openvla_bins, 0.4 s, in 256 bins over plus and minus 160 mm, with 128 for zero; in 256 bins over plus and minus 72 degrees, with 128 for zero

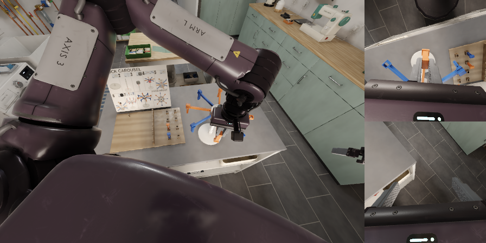R 570 117 383, 40 12 91, 86 29 -42, 110. L 152 45 478, 0 54 84, -98 -18 12, 13. Base. Head 22 57. Camera 1611, 0 -54 -84

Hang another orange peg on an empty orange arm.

128 128 128 128 128 128 255 128 135 139 128 128 128 0 128 128 128 128 128
